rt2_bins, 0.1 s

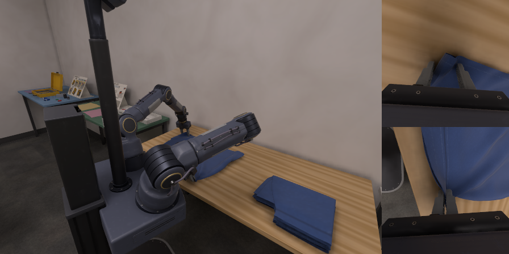R 329 -5 822, 39 10 -91, 88 23 41, 3. L 627 489 816, 24 6 -97, 44 -90 5, 45. Base. Camera -169 -654 1458, 55 74 -38, 81 -59 2

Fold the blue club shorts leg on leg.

0 128 128 128 128 128 128 255 128 128 128 128 128 128 169 128 128 128
